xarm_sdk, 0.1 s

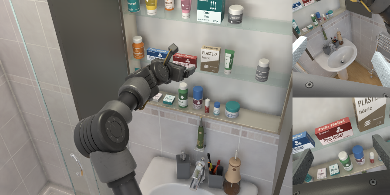R 651 -560 1575, 60 -70 -38, -77 -63 -7, 100. L 374 103 1699, 11 -93 -34, -93 2 -36, 110. Camera -268 -136 2240, 75 -24 -62, -35 -93 -7
right.set_servo_cartesian([650.6, -559.6, 1575.4, -169.7, -67.3, -60.4])
right.set_gripper_position(773)
left.set_servo_cartesian([373.8, 103.0, 1698.5, -133.1, -60.5, -134.1])
left.set_gripper_position(850)

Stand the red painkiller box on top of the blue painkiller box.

right.set_servo_cartesian([672.7, -577.0, 1563.8, -179.5, -70.0, -45.2])
left.set_servo_cartesian([373.4, 102.6, 1698.7, -133.1, -60.4, -134.1])
